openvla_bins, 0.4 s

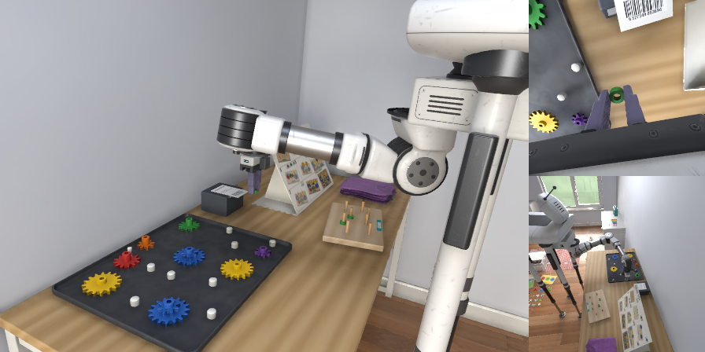R -34 42 1191, -6 95 31, 49 -25 84, 21. Base. Camera 553, 5 -95 -32

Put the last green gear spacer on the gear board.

217 123 157 128 128 128 0 128 128 128
